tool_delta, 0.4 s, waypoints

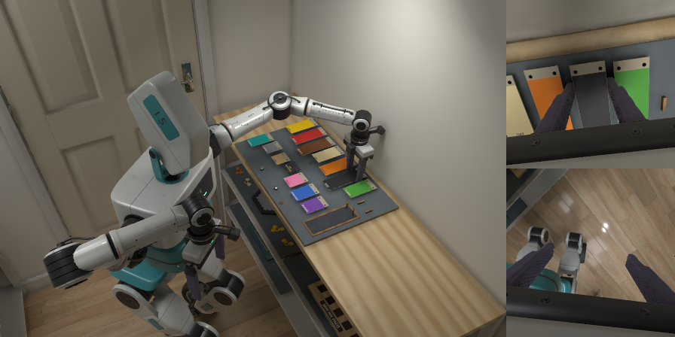R -156 1059 732, 0 100 0, -39 0 -92, 128. L 354 1277 1342, 0 100 0, 42 0 -91, 58. Base. Camera 1308, -2 68 74, 100 3 0

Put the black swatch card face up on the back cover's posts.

L500500497500500500494 B500500500
